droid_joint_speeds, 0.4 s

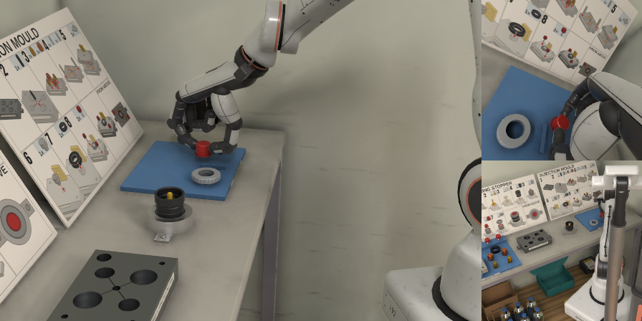R joints 60 10 116 33 26 -61, 411 -466 31, 2 -2 -100, 79 -61 3, 10, tips 24 43 154, 25 87 156, 9 61 96, -14 57 86, -30 57 77. Torso joints 364. Camera 578 710 542, -18 -89 -41, -98 19 2

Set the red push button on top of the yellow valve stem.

[-0.26, -0.32, 0.14, -0.37, 0.15, 0.34, 1.00, 0.000, 0.000, 0.000, 0.000, 0.000, 0.000, 0.000, 0.003, -0.012, -0.001, 0.002, -0.006, -0.003, 0.003, -0.009, 0.000]
